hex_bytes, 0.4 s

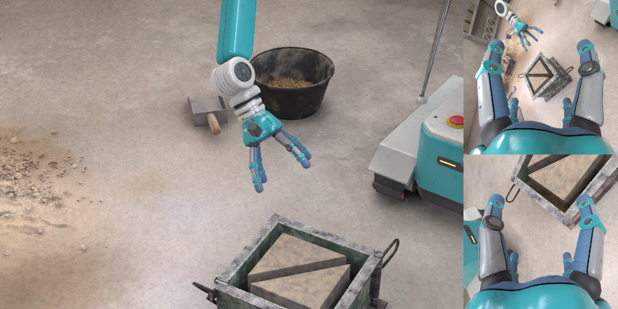R 72 929 1256, 45 77 -44, -56 63 54, 126, tips 0 -73 123, 72 0 123, 0 73 123, -73 0 123. L 403 756 1080, -73 48 50, 60 9 79, 126, tips 0 73 123, 73 0 123, 0 -73 123, -73 0 123. Camera 1168, -2 58 82, 100 3 0

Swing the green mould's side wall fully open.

9676379E69167FE81D000800800800800800800800800800800800800800800800800800800000800800800800800800800800800800800800
